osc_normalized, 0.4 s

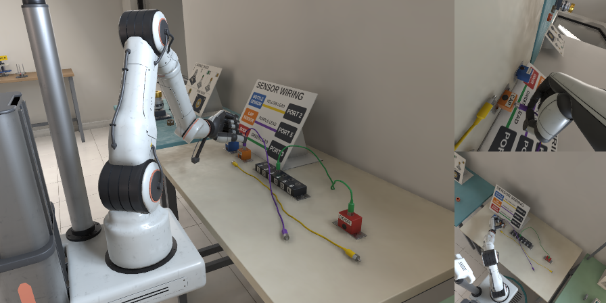R 576 428 85, 92 -19 -33, 21 98 0, 0, tips 24 54 154, 27 74 157, 9 62 98, -14 58 88, -30 57 79. Base. Camera -37 -745 529, 38 85 -35, 90 -43 -4

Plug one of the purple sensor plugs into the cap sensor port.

[0.000, -0.007, -0.069, 0.000, 0.000, 0.000, 1.00, 0.005, 0.022, -0.011, 0.006, -0.019, -0.011, 0.000, 0.000, 0.000, 0.000, 0.000, 0.000, 0.000, 0.000, 0.000, 0.000, 0.000, 0.000]
